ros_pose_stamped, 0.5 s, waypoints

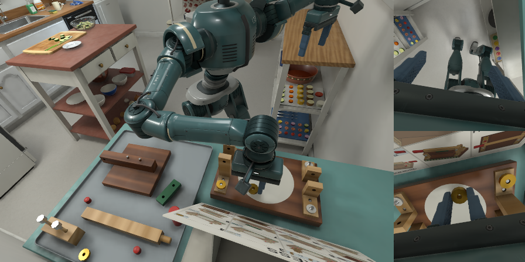R 504 -318 110, 2 1 -100, -82 -57 -2, 26. L 313 163 287, 0 0 -100, 0 -100 0, 110. Base. Camera 663 -563 613, -61 36 -70, 59 80 -10
right_pose: {position: {x: 0.5045, y: -0.3177, z: 0.1101}, orientation: {x: -0.886, y: 0.464, z: -0.005, w: 0.010}}
right_gripper: {position: 0.0260}
left_pose: {position: {x: 0.3127, y: 0.1630, z: 0.2867}, orientation: {x: 1.000, y: 0.001, z: 0.000, w: 0.000}}
left_gripper: {position: 0.1100}
base: {forward: 0.0000, left: 0.0000, turn_left: 0.000}

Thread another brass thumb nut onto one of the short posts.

right_pose: {position: {x: 0.5925, y: -0.2492, z: 0.1116}, orientation: {x: -0.957, y: 0.291, z: -0.008, w: 0.012}}
right_gripper: {position: 0.0003}
left_pose: {position: {x: 0.3127, y: 0.1630, z: 0.2865}, orientation: {x: 1.000, y: 0.001, z: 0.000, w: 0.000}}
base: {forward: -0.0002, left: -0.0001, turn_left: 0.000}
